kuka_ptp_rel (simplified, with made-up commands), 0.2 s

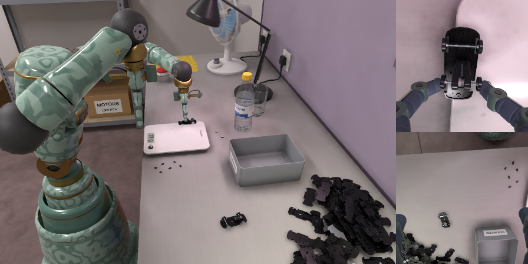R joints 162 66 -116 103 121 -115 -51, 324 -287 297, 0 0 -100, 0 100 0, 83, tips 0 -50 96, 0 49 97. L joints 96 40 -91 99 -89 79 -30, 441 91 41, 0 -15 -99, 2 -99 15, 25, tips 0 17 95, 0 -18 96. Torso joints 227. Camera 381 -849 619, 9 82 -56, 99 -12 -2

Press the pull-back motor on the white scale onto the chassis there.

L: PTP_REL {A1 -0.31, A2 0.78, A3 -0.17, A4 2.07, A5 -0.56, A6 -0.34, A7 1.31}
L: GRIP(9.6)
